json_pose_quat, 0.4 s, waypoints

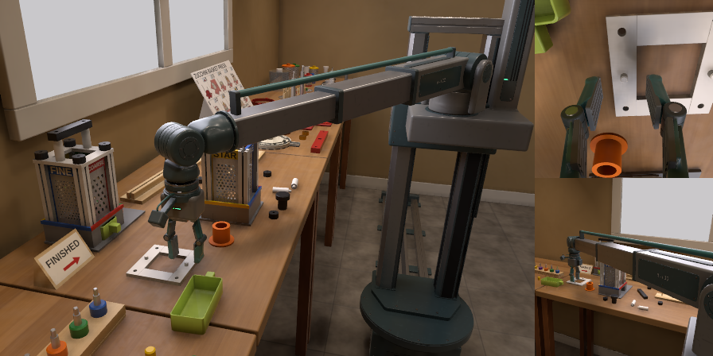R 859 -578 39, 0 0 -100, -1 -100 0, 42. Base. Camera 1564 -240 508, -90 -22 -37, -24 97 2
{"arm": {"position": [0.859, -0.578, 0.039], "rotation": [0.000, 1.000, -0.007, -0.002], "gripper": 0.042}, "base": [0.000, 0.000, 0.000]}

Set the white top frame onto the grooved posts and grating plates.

{"arm": {"position": [0.860, -0.579, 0.016]}}
